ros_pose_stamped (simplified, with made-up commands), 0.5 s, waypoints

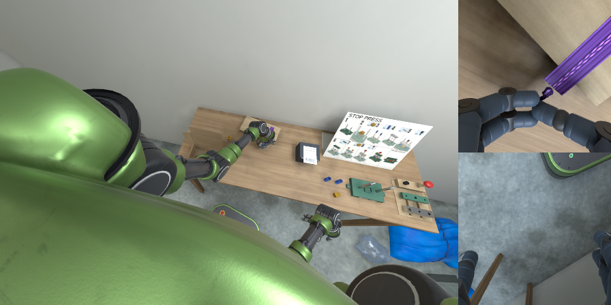R 308 -393 -15, 0 -2 -100, 31 95 -2, 126, tips 0 -75 146, 12 74 147, -12 74 146. L 624 52 26, 0 -9 -100, 68 -73 7, 0, tips 0 6 128, 12 -4 130, -12 -3 129. Base. Camera 87 29 919, 38 21 -90, 48 -88 0
right_pose: {position: {x: 0.3079, y: -0.3931, z: -0.0152}, orientation: {x: -0.159, y: -0.987, z: 0.009, w: 0.000}}
right_gripper: {position: 0.1261}
right_thumb: {thumb_x: 0.0000, thumb_y: -0.0752, thumb_z: 0.1456}
right_index: {index_x: 0.0115, index_y: 0.0740, index_z: 0.1466}
right_middle: {middle_x: -0.0115, middle_y: 0.0743, middle_z: 0.1465}
left_pose: {position: {x: 0.6241, y: 0.0516, z: 0.0262}, orientation: {x: 0.930, y: 0.364, z: -0.015, w: 0.041}}
left_gripper: {position: 0.0000}
left_thumb: {thumb_x: 0.0000, thumb_y: 0.0060, thumb_z: 0.1281}
left_index: {index_x: 0.0115, index_y: -0.0041, index_z: 0.1297}
left_middle: {middle_x: -0.0115, middle_y: -0.0029, middle_z: 0.1295}
base: {forward: 0.0000, left: 0.0000, turn_left: 0.000}

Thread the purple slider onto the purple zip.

right_pose: {position: {x: 0.3081, y: -0.3932, z: -0.0154}, orientation: {x: -0.159, y: -0.987, z: 0.009, w: 0.000}}
right_thumb: {thumb_x: 0.0000, thumb_y: -0.0747, thumb_z: 0.1458}
right_index: {index_x: 0.0115, index_y: 0.0740, index_z: 0.1471}
right_middle: {middle_x: -0.0115, middle_y: 0.0742, middle_z: 0.1466}
left_pose: {position: {x: 0.6279, y: 0.0515, z: 0.0265}, orientation: {x: 0.930, y: 0.364, z: -0.015, w: 0.041}}
left_thumb: {thumb_x: 0.0000, thumb_y: 0.0041, thumb_z: 0.1271}
left_index: {index_x: 0.0115, index_y: -0.0021, index_z: 0.1287}
left_middle: {middle_x: -0.0115, middle_y: -0.0017, middle_z: 0.1289}
base: {forward: 0.0000, left: 0.0001, turn_left: 0.000}
